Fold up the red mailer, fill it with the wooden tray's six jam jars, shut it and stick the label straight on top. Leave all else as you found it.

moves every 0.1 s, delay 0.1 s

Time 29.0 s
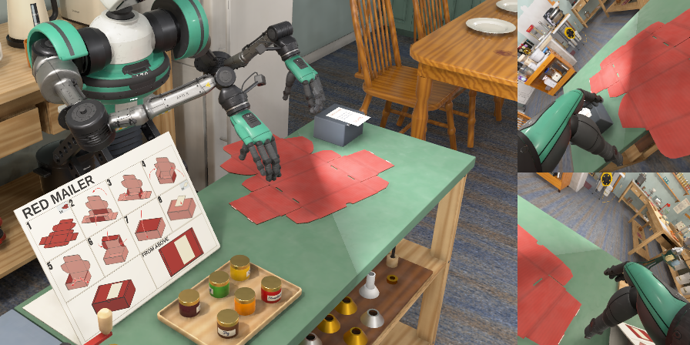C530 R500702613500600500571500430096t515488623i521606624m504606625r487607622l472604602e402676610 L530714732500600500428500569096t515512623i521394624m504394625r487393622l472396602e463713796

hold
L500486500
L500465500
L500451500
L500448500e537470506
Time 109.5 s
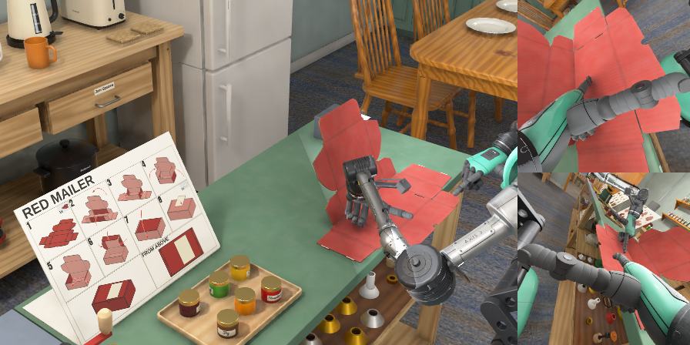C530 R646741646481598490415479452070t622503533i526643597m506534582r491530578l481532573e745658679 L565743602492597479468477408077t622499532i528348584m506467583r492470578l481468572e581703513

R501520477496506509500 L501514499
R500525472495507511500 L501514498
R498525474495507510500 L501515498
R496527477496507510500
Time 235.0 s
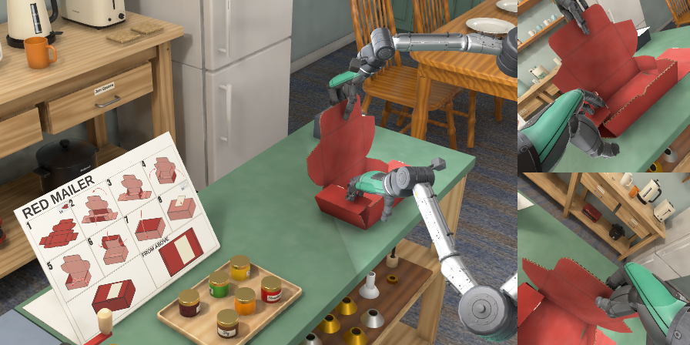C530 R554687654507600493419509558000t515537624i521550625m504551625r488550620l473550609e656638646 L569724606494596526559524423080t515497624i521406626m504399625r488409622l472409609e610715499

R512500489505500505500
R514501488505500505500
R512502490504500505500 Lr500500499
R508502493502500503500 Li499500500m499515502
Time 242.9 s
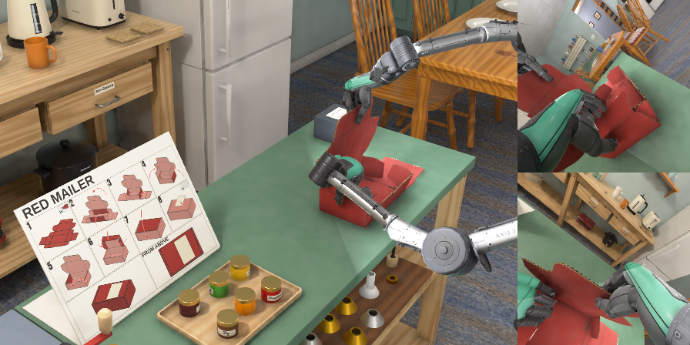C530 R561686649498600501419498558000t515536624i522548625m504550625r488549620l473550609e665630653 L556723621503589546442539429052t515489624i520418626m504425625r488427621l472426609e597701528

L503502502t501481498i501516498
L502501502501501499500t499500500i500498500m500497500r500495500l500494500
Li500493501
Lt498504501i500490501
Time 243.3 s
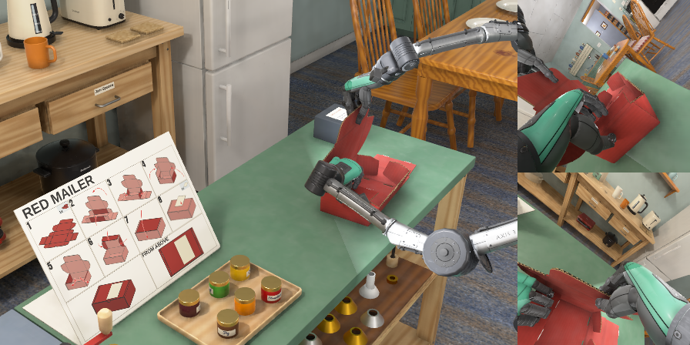C530 R561686649498600501419498558000t514535625i522547624m504550625r488550620l473550609e665630653 L556724621506587549442543431042t516483624i521427625m504423625r488425621l472422609e597702528

hold
Rt503521492i498493497l501500500 Li500499500
R500500500 L500500500t499499500i500501500
Li500502500
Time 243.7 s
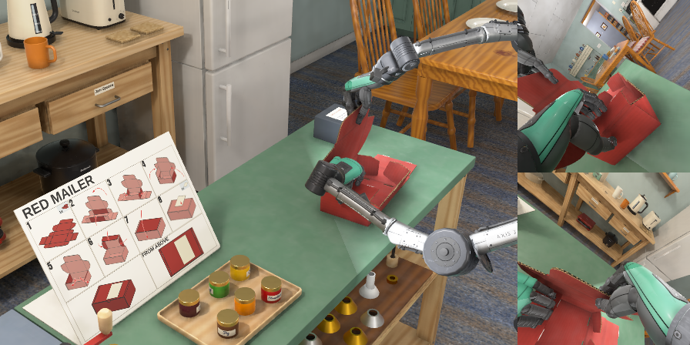C530 R561686649498600501419498558000t514535624i521547625m504550625r488550620l473550609e665630653 L557724622507587549442543431050t515486625i521420626m504422625r488422621l472420609e597702529

Lt499498499
Lt500497499i500502499
hold
Li500502500
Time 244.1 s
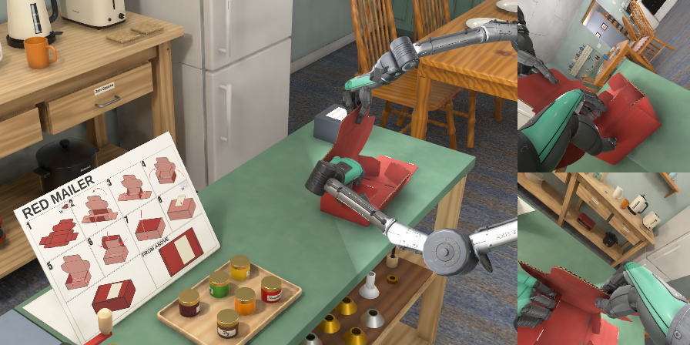C530 R561686649498600501419498558000t514536624i520548625m504550625r488550620l473550609e665630653 L557724622507587549442543431049t515486624i521422625m504422625r488422621l472420609e597702529

Lt500496500
L500500498
L500501497
Lt500496500
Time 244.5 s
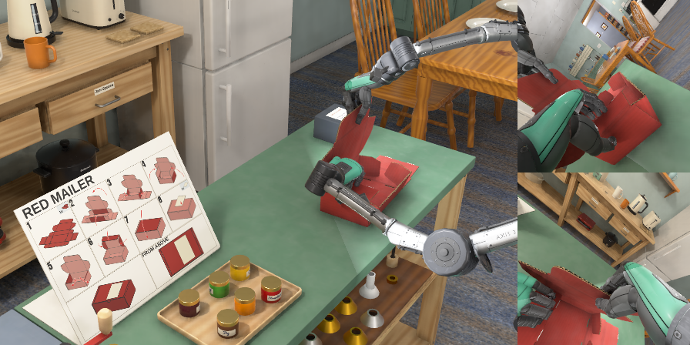C530 R561686649498600501419498558000t514536624i520548625m504550625r488550620l473550609e665630653 L556724621507587549442543431048t515485624i521422625m504422625r488422621l472420609e597702528

hold
Rt504521492i500493497l499500500 L500500500t501497500i501501500
hold
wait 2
L501499500
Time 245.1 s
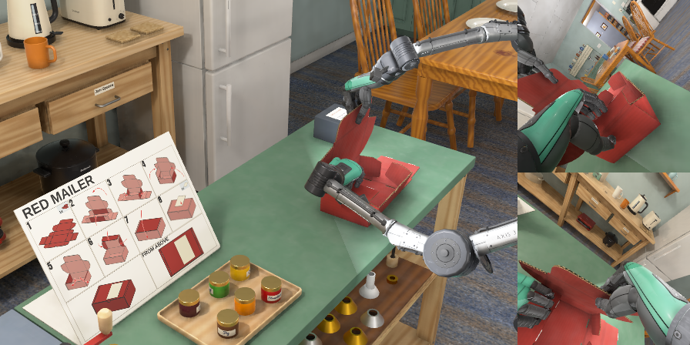C530 R561686649498600501419498558000t515536624i521548625m504550625r488550620l473550609e665630653 L556724621507587549442543431046t514484624i522422626m504422625r488422621l472420609e597702528

Lt501498500
Li499501500
Li499500500
hold
Rt503520492
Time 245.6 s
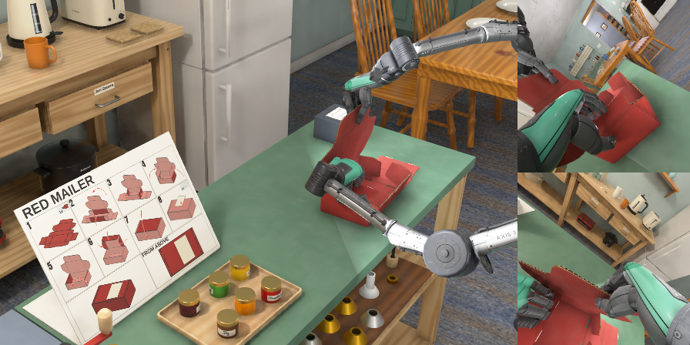C530 R561686649498600501419498558000t515536624i521548625m504550625r488550620l473550609e665630653 L556724621507587549442543431047t515484625i521423626m504422625r488422621l472420609e597702528

R499500500t502510497i500497499m500499500r500498499 L501501501498500502500
R498500501t500499500i500501500m500501500r500501500 L501502502494498505500t501498499
R497500501l500501500 L502502503491497507500
R497500502t500499500i500502501m500502500r500502500l500502500 L502503503490497507500
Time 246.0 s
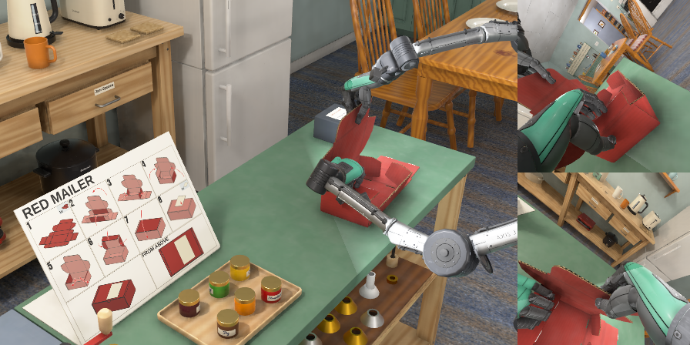C530 R560686650498600501419498558001t514534625i521548625m504551625r488550620l473550609e664630653 L556724621502590544441536428046t515483624i521423626m504422625r488422621l472420609e597701527

R497500502t500499500i500503501m500503500r500503500l500503500 L501502502492498505500i500500499
R497500502t501498499i500505501m500504500r500504500l500504500 Lt501499500
R497501503t501492499i500515500m500511500r500509501l500512500 L500502500499500501500
R497500503t501488500i500520501m500511500r500515501l499515501
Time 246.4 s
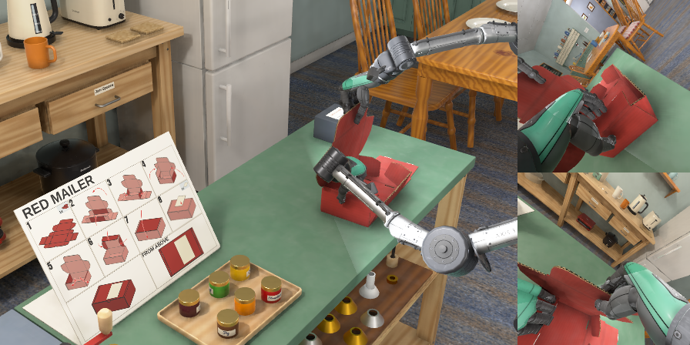C530 R559686650498600500419498558006t515532624i521550625m504555625r488554620l473554609e663631652 L557725622496593536441526424047t515484624i521421625m504422625r488422621l472420609e596700528

R498491508t500485500i500520500m500515500r499518501l500518501 Lt501499501i501501501
R499477516t500484500i500516499m500516500r499519501l498519500
R502471522t500483500i500518499m500518500r500514501l500519500 Lt500499501i501502501
R508474522t500482500i500519499m500517500r500517500l501516499
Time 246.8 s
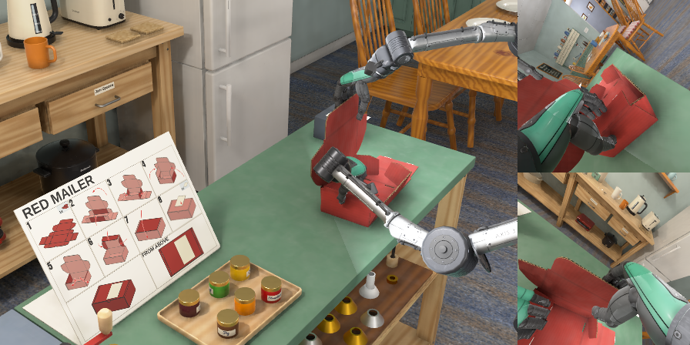C530 R558680655498600501419498558045t515514624i521574626m504574625r487576622l471578610e664631653 L557725622495593536441526424047t516484625i521421625m504422625r488422621l472420609e596700527

R515481521t500482500i500520500m500519500r500517500l502513497 L500502500
R520487520498500501500t500484499i500514500m500519500r500519499l501512495e522490515
R525493520496500503500t500491499r500512499l500508497
R531500519493500504500t500498500i500505500 Li500502500
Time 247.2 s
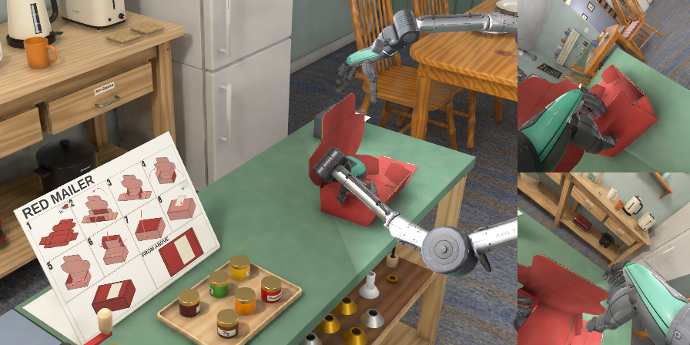C530 R564673664497600499419498558091t515491624i521597625m504598625r487598622l473594607e673627660 L557725622496593536441527424047t516484625i521422626m504422625r488422621l472420609e596701528

R534506518490500506500t500502501r500502500l499505498 Lt499500499
R536509518489500507500
R536511516488499507500
R534512514487499507500e545515522 Lt499499500
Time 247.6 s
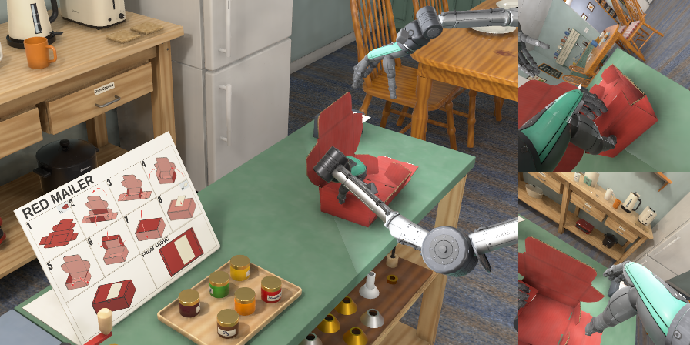C530 R581676672486598483419499558094t515492624i521601625m504601625r487602621l472600605e692632673 L557725622496593536441527424047t515484624i521422626m504422625r488422621l472420609e596701528

R528515512487500508500 Li500502499
R522517509487500509500 Lt499499500
R517521506486500509500
R514521505485500510500
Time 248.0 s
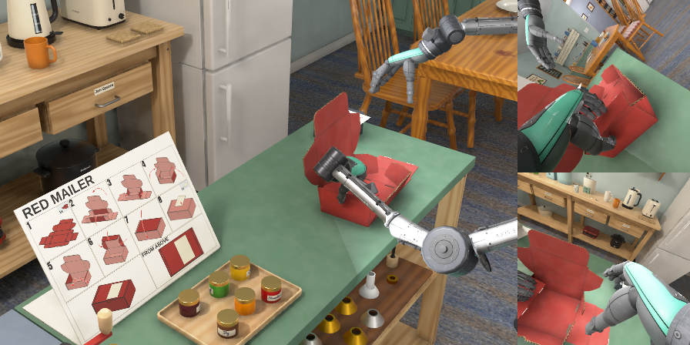C530 R589682675476591467419499558094t515492624i521601626m504601625r487602621l472600605e708640680 L557725622496593536441527424047t515484624i521422625m504422625r488422621l472420609e596701528

R512522504485500510500
R511522503486500510500
R510522502486500511500 Li500502501
R509522501485500511500
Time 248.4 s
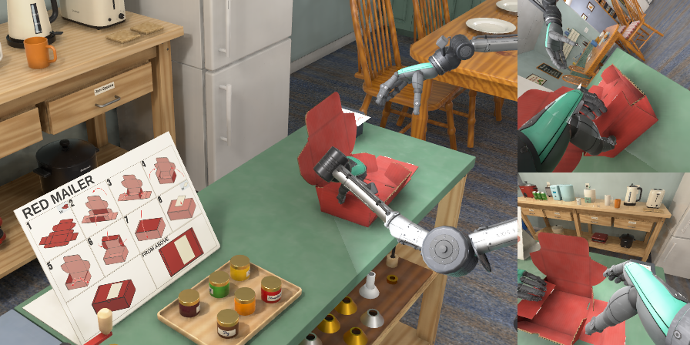C530 R594691676463578449419500558094t515492624i521601626m504601625r487602621l472600605e717651682 L557725622496593536441526424047t515484624i521422625m504422625r488422621l472420609e596701528

R506523500485500511500
R502523498485500511500 Li501502500
R498523496485500511500
R496522494484500511500
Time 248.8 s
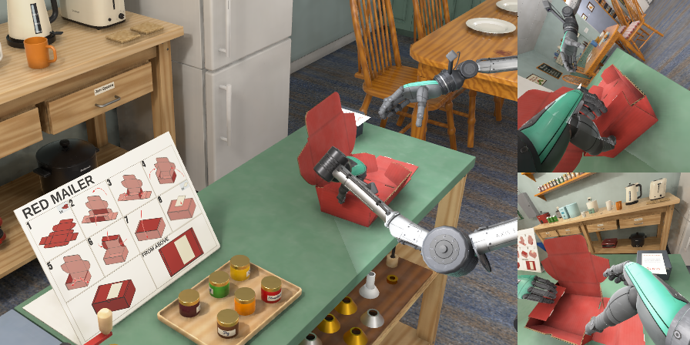C530 R596700675452558434419500558094t515492624i521601626m504601625r487602621l472600605e721662683 L557725622496593536441527424047t515484624i521423626m504422625r488422621l472420609e596700528

R495522493484500511500
R495522493485500511500
R496517495488500509500 Lt500498500
hold
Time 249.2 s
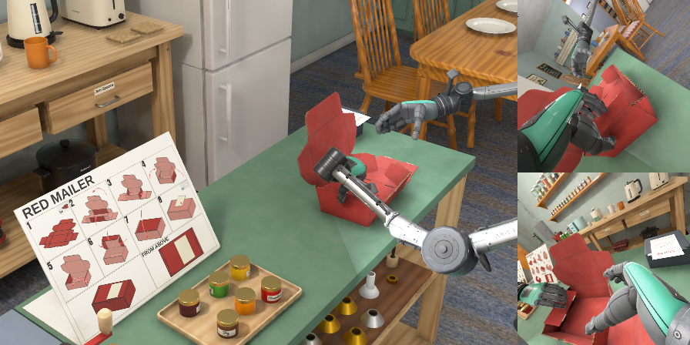C530 R593708672445532423418500558094t515492624i521601626m504601625r487602621l472600605e720677681 L557725622496593536441527424047t515484624i521423626m504422625r488422621l472420609e596701528

R500502499
hold
Li500501499
Lt500499500
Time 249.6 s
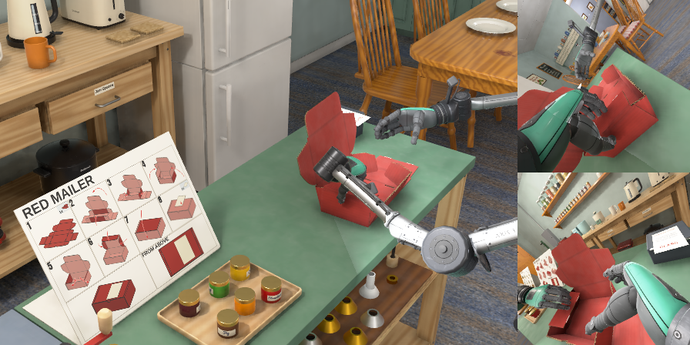C530 R593709672445531422418500558094t515492624i521601626m504601625r487602621l472600605e720678681 L557725622495593536441527424047t515484624i521422626m504422625r488422621l472420609e596700528

Rm500498500
Rt500499500i498502500m500481497r500491501l500499501 Li500502500
Rt500497499i496503499m501458484r500460492l502477505
Rt500496499i495503499m502449461r502443469l506449493
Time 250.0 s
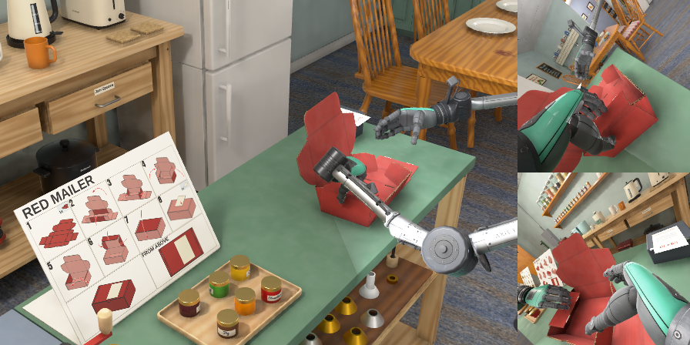C530 R593709672445531422418500558089t515492624i520603625m504588624r487595622l473598606e720678681 L557725622495593536441526424047t515484624i521422625m504422625r488422621l472420609e596700528

Ri496503499m502465458r503453452l507443466
Rr502479456l503467454
Rm501497489r501496476l501491467
Rm500499494l501500487 Li500503501
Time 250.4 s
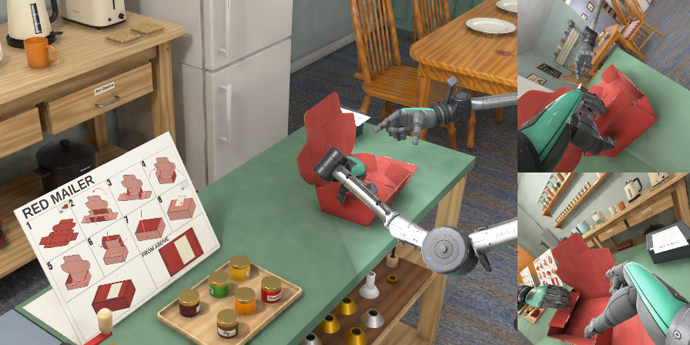C530 R593709672445531422418500558071t515488623i515604624m506544580r490540572l478538569e720678681 L557725622495593536441526424047t515484624i521422625m504422625r488422621l472420609e596700528

Rm500500495r500501497l501500498
R494504496497499502500r500500498l501500498e494513497
R484512489492497505500m500500499e485534490 Lt501499500
R479519485489496507500l500500498e478544485
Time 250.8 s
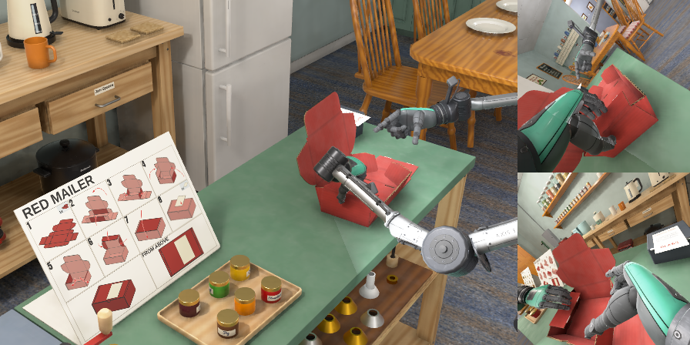C530 R590710669446525420417500556071t515488623i515604624m506544574r490540566l479538562e717685679 L557725622495593536441526424047t515484624i521423626m504422625r488422621l472420609e596700528

R480520485489497507500l500500498e477543481
R483519486491498506500e479538480
R486520487493498505500e482532479
R491515490495499503500l500501499e488522485 Li500502499
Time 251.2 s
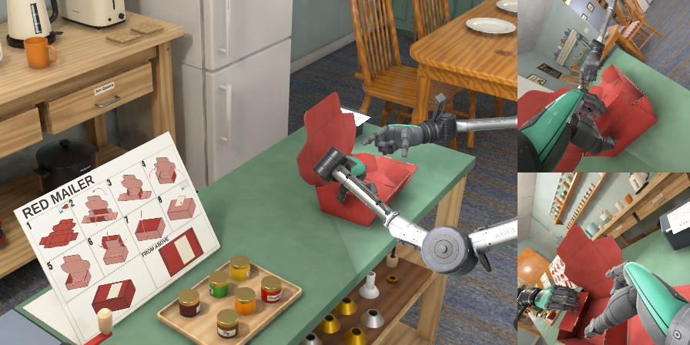C530 R584717664448511415415500552071t515488623i515604624m506544574r490540566l479538560e708701671 L557725622496593536441527424047t515484624i521423626m504422625r488422621l472420609e596700528

Lt500499500
R499501500
hold
R500500500
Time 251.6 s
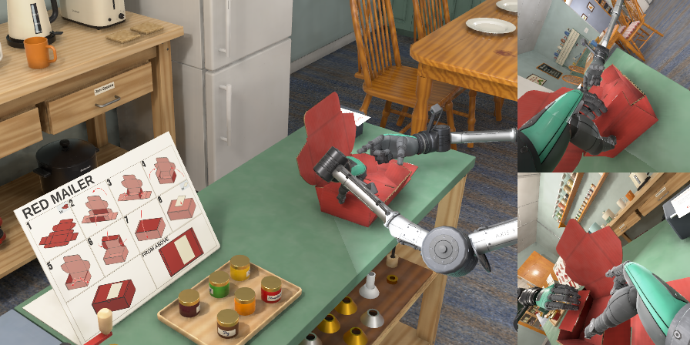C530 R582720662448507415415500552071t515488623i515604624m506544574r490540566l479539560e707703669 L557725622495593536441526424047t515484624i521423625m504422625r488422621l472420609e596701528

R500502500 L500501500502498499500
R501505501 L500500500505494497500
R501506501 L499499499507495495500i500501500
R501505501e499507494 L499499498509499494500
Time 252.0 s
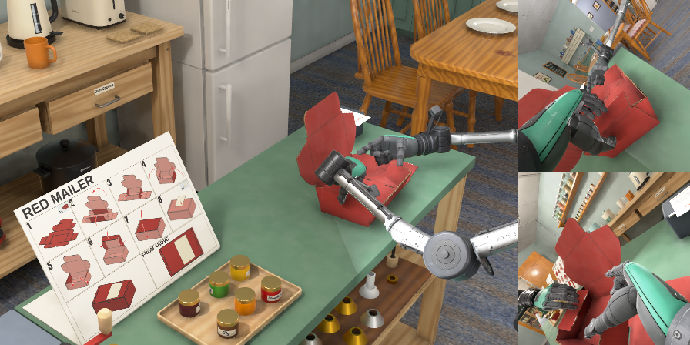C530 R582722662448507415415500552071t515488623i515604624m506544574r490540566l479539560e707704668 L557725622497591541446533422047t515485624i521423625m504422625r488422621l472420609e598703525

R500502500 L500499499508501496500
hold
hold
Ri500499500 L500500500t500498500
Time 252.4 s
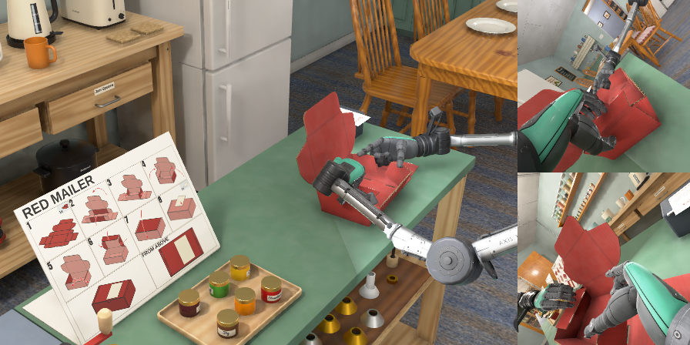C530 R582722662448507415415500552071t515488623i515604624m506544574r490540566l479539560e707705667 L557724622500588547447540426047t515485624i521423625m504422625r488422621l472420609e599704525

Rt500505501i500494501 Li500499500
Rt500511501i500489501
R501500500t500512501i500491500
Rt499513500
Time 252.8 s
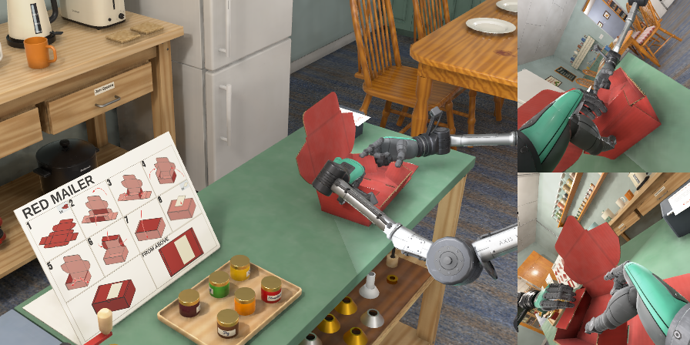C530 R582722662448507415415500552053t516499624i515590626m506544574r490540566l479539560e707705667 L557724621500588547447540426047t515484624i521422625m504422625r488422621l472420609e599704525

R500500500t499512500i500493499
Rt499512500i500491499
Rt499511500i500490500 Li500500501
Rt499505500i500496500
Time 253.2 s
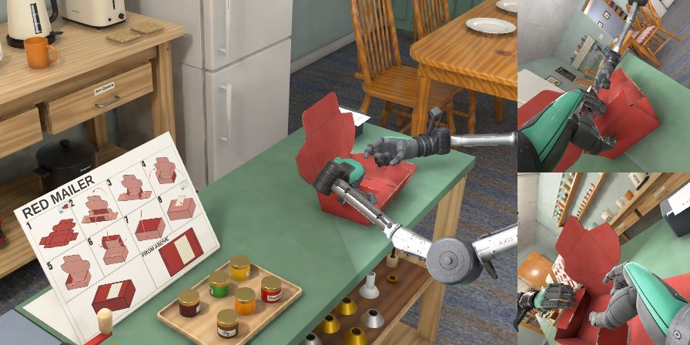C530 R582722662448507415415500552036t516512625i515581625m506544574r490540566l479539560e707705667 L557724621500588547447540426047t515484624i521422625m504422625r488422621l472420609e599704525

Rt500516498i501486499m500500497r500501498l500500498
Rt501527495i502475495r500500497l501500497 Lt501499500
Rt502530492i503472492m500500497r500500497
R500501500t499489501i499510501m500500502r500500502l500500502
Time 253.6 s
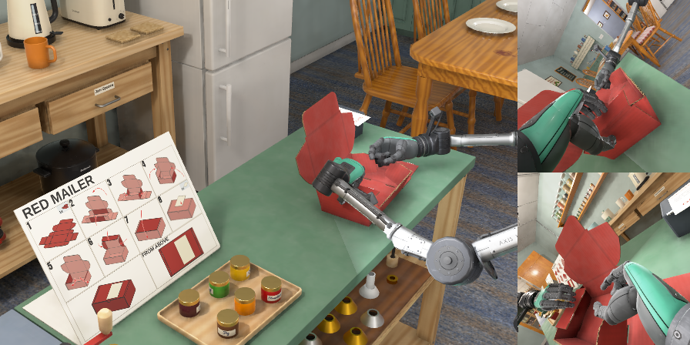C530 R582722662448507415415500552000t517537620i517557621m506544571r490540563l479539557e707705667 L557724622500588547447540426047t515484624i521422626m504422625r488422621l472420609e599704525

Rr500500502l500500502 Li500501500
Rr500500502 Lt500499500i500501499
Rt499490501r500500501l500500501
Rt499495501
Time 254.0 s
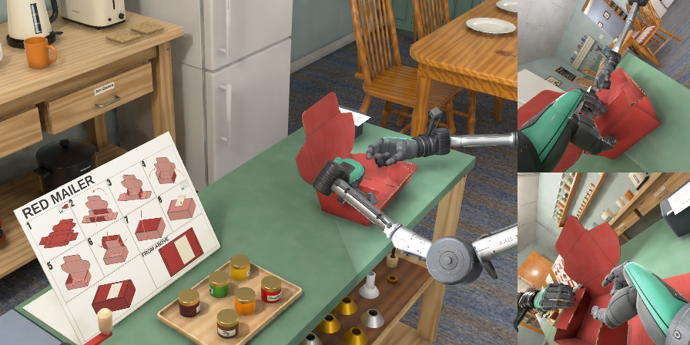C530 R582723662448507415415500552029t516516624i515577625m506544574r490540566l479539559e707705667 L557724622500588547447540426047t515484625i521422625m504422625r488422621l472420609e599704525

hold
R501502500t499498500
Rt498499500
R500503499
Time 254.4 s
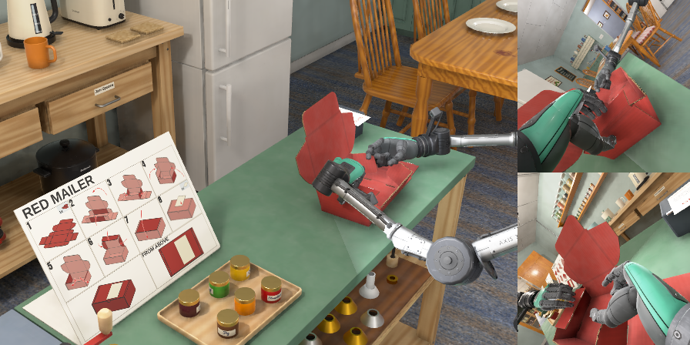C530 R582723662448507415415500552031t517515625i515577625m506544574r490540566l478539560e707705667 L557724622500588547447540426047t515484625i521422625m504422625r488422621l472420609e599704525

R500503499
R501503499t496499500
hold
R501504499t495499499
Ri499501500
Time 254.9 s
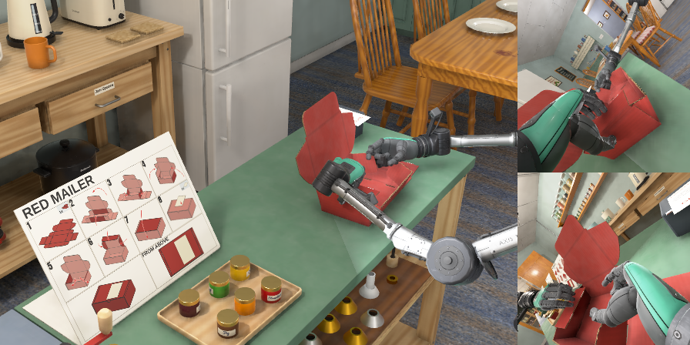C530 R582723662448507415415500552030t517515625i516577625m506544574r490540566l478539560e707706667 L557724621500588547447540426047t515484625i521422625m504422625r488422621l472420609e599704525

Rt495499499i499501501
R501504499t494499500 Lt500499499
hold
Rt493498500
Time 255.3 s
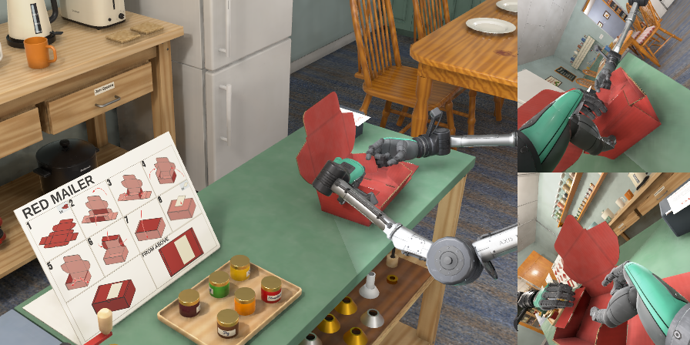C530 R583723662448507415415500552029t517517625i515578626m506544574r490540566l478539560e707706667 L557724621500588547447540426047t515484624i521422625m504422625r488422621l472420609e599704525

R501504498t493498499
Ri499500499 Lt500499500
Rt492497499i499499499
Lt500499501
R502504498 Li500500501
Rt492496500
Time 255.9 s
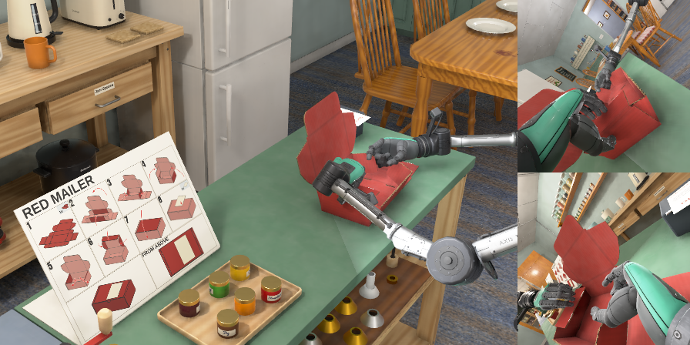C530 R583723662448507415414501552028t516517624i515577625m506544574r490540566l478539560e707705667 L557724621500588547447540426047t515484624i521423625m504422625r488422621l472420609e599704525

hold
Rt492496500
hold
R501504498t492497499
Rt491497499 Li500500499
hold
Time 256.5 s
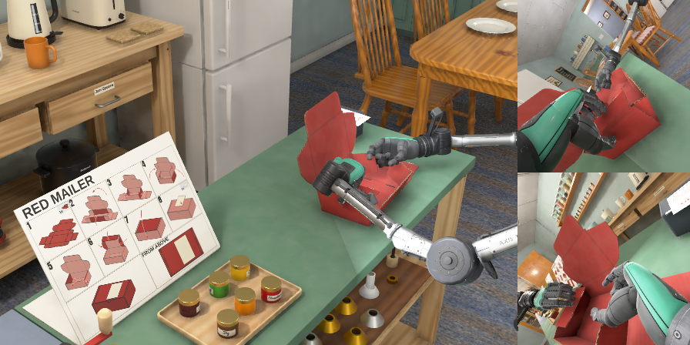C530 R583723662448507415414501552029t515516625i515578625m506544574r490540566l478539560e707705667 L557724621500588547447540426047t515484625i521422626m504422625r488422621l472420609e599704525

hold
R500502498t491490498i500507500
R500500499t491483498i500514500 Lt500500499
R500497500t492476497i501521499e501505497
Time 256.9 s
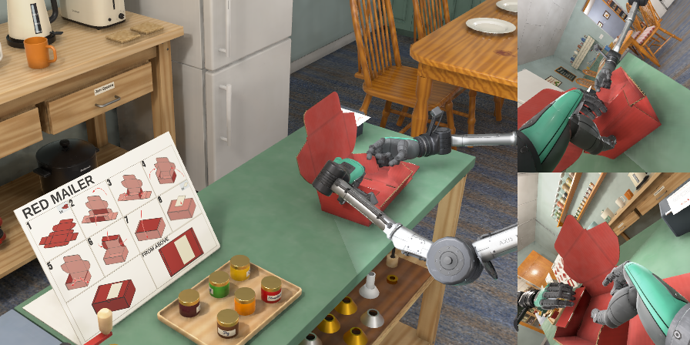C530 R583723662448508415414501552040t511508624i515584626m506544574r490540566l478539560e707705667 L557724621500588547447540426047t515484625i521422625m504422625r488422621l472420609e599704525

R500495501t496474496i501525497e501505497 Li500501500
R499495500t502482497
Rt507497501i500505499
R500499500t507505503i500497501
